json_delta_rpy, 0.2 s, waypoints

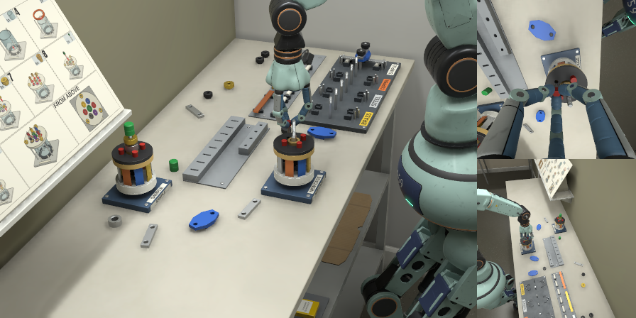R 343 -30 162, 0 0 -100, -31 95 0, 8, tips 0 -12 146, 10 6 146, -10 6 146. Base. Camera 636 1422 977, -10 -84 -52, -99 15 -4

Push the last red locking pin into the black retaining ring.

{"arm": {"position": {"x": 0.0, "y": 0.0, "z": -2.0}, "grip": 0.00, "thumb": {"thumb_x": 0.0, "thumb_y": 6.7, "thumb_z": -3.2}, "index": {"index_x": -9.0, "index_y": -5.0, "index_z": -5.0}, "middle": {"middle_x": 9.4, "middle_y": -5.1, "middle_z": -5.1}}, "base": {"forward": 0.0, "left": -0.2, "turn_left": 0.0}}
